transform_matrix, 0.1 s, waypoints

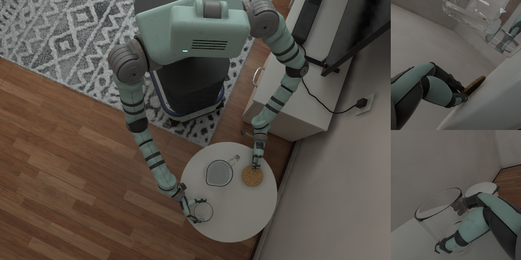R 734 -180 540, 44 83 -34, 88 -47 -1, 69, tips 12 -3 105, 17 78 106, 3 78 105. L 639 111 519, 74 -40 -54, -48 25 -84, 3, tips 14 -29 105, 19 -44 106, 4 -45 105. Camera 584 -159 1615, -18 7 -98, 36 93 0
right matrix: 0.163 0.884 0.439 0.734 0.297 -0.468 0.832 -0.180 0.941 -0.005 -0.339 0.540; gripper: 0.069; thumb: 0.012 -0.003 0.105; index: 0.017 0.078 0.106; middle: 0.003 0.078 0.105
left matrix: -0.469 -0.478 0.743 0.639 -0.883 0.250 -0.397 0.111 0.004 -0.842 -0.539 0.519; gripper: 0.003; thumb: 0.014 -0.029 0.105; index: 0.019 -0.044 0.106; middle: 0.004 -0.045 0.105

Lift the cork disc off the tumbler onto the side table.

right matrix: 0.161 0.888 0.431 0.734 0.300 -0.460 0.835 -0.181 0.940 -0.005 -0.341 0.541; gripper: 0.073; thumb: 0.012 -0.006 0.104; index: 0.017 0.081 0.105; middle: 0.003 0.080 0.105
left matrix: -0.465 -0.478 0.745 0.636 -0.885 0.248 -0.393 0.112 0.003 -0.842 -0.539 0.522; gripper: 0.007; thumb: 0.014 -0.026 0.105; index: 0.019 -0.047 0.106; middle: 0.004 -0.047 0.105
